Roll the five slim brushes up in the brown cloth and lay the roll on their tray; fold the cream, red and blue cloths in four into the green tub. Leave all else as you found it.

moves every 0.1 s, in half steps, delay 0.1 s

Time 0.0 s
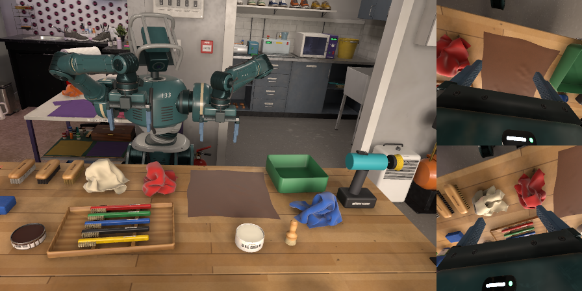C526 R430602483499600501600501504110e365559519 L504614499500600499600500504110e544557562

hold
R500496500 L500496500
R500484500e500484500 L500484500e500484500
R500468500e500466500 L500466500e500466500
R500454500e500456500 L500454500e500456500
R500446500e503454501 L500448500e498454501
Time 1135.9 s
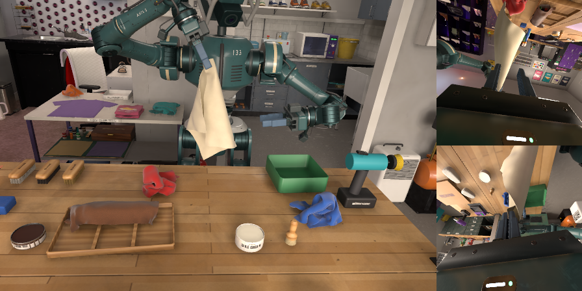C526 R494545474547586483497521598002e407534510 L537584475401515496504500400036e621591545

hold
hold
hold
hold
hold
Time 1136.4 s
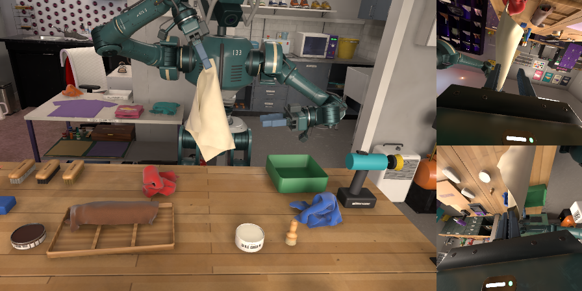C526 R494545474547586483497521598002e407534510 L537584475401514496504500400036e621591545

hold
hold
hold
hold
hold
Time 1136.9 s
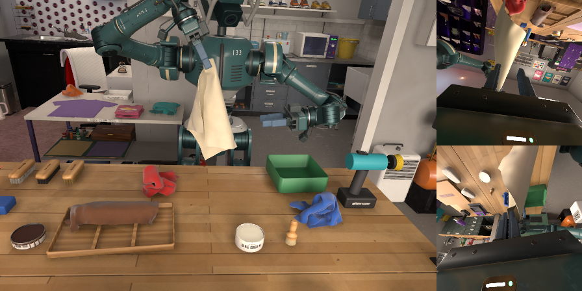C526 R494545474547586483497521598002e407534510 L537584475401514496504500400036e621591545

hold
hold
hold
hold
hold
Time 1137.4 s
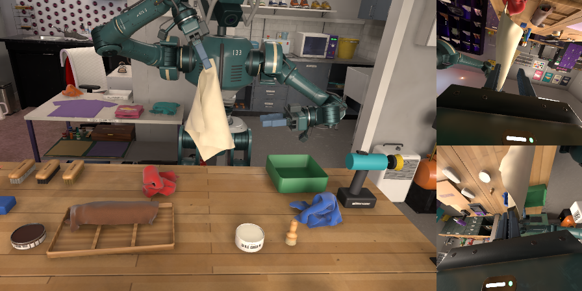C526 R494545474547586483497521598002e407534510 L537584475401514496504500400036e621591545

hold
hold
hold
hold
hold
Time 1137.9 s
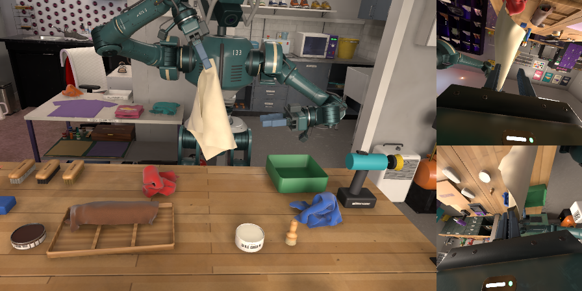C526 R494545474547586483497521598002e407534510 L537584475401514496504500400036e621591545

hold
hold
hold
hold
hold
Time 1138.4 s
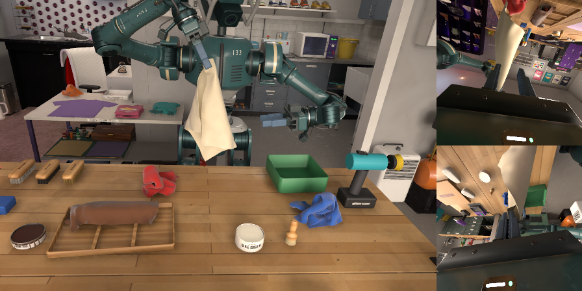C526 R494545474547586483497521598002e407534510 L537584475401514496504500400036e621591545

hold
hold
hold
hold
hold
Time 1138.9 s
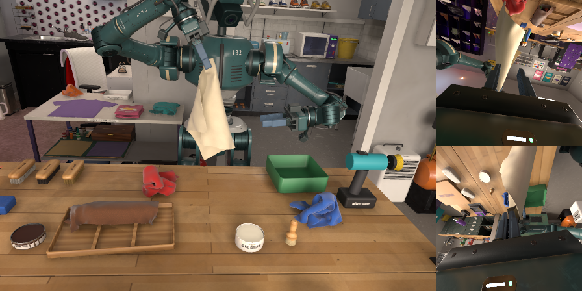C526 R494545474547586483497521598002e407534510 L537584475401514496504500400036e621591545

hold
R500500500502508499500 L499502503500498500500
R500500500502516499500 L499504503500496500500
R501498502502520499500 L499506503499496498500
R501498502504524498500 L498506505499494498500
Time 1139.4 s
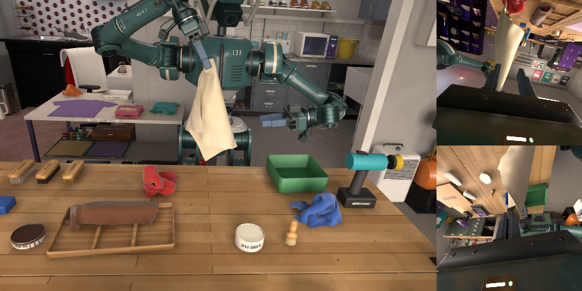C526 R494545474547586481502520598002e407534510 L537585475401514495505500400036e621591546

R498498501505526498500 L498506505500494500500e512492512
R498498501504528498500 L497506503500494500500e512492512
R501498502504532498500 L497506503501492497500e508496514
R501498502505534498500 L498508505501492497500
R501498502505534498500 L499508507500492500500
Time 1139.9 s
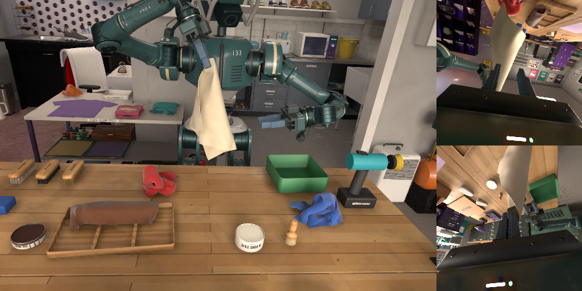C526 R494545475542587473528516595002e407531511 L536586476402516489511500401036e624590549

R501500502505536498500 L498508505500492500497
R501498502505536498500 L498508505499492498500
R501498502505536498500e508476508 L496508506499492498500
R501498502505538498500 L496508506502490499500
R501496502505538496500 L498508505502490499500
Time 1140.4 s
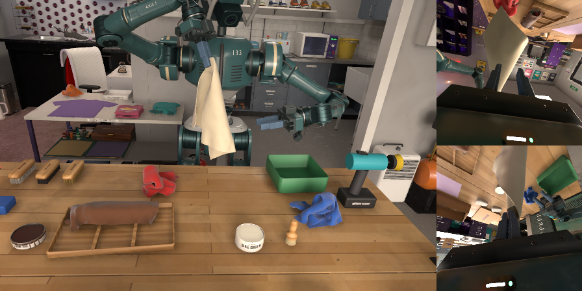C526 R494545475533587465558510581002e409526512 L535589478403517481519499402033e626589553

R501498502503536497500 L498510505499492498500
R503500501503534497500 L496510506499492498500
R503498501504534498500 L496508506500492500500
R501498502502532499500 L496508506500492500500
R503498501501532497500 L496508506500490500500
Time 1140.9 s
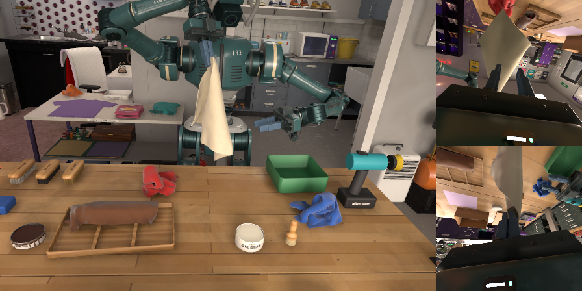C526 R494544476522588458582506557002e413521513 L534591479405518473527500404033e628588557

R500498500501532497500 L496510506500490500500
R500498500501532497500 L493510505500490500500
R503498501500532496500 L492512506500490500497
R503500501500534496500e518480505 L492512506502490499500
R500500500498534496500 L492512506502490499500
